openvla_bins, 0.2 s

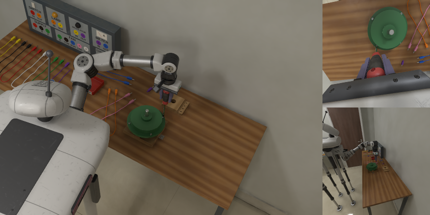R 21 -44 1765, -8 62 78, -91 -36 20, 32. Base. Camera 1569, 8 -62 -78

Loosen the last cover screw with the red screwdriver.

128 128 128 120 184 199 0 128 128 128
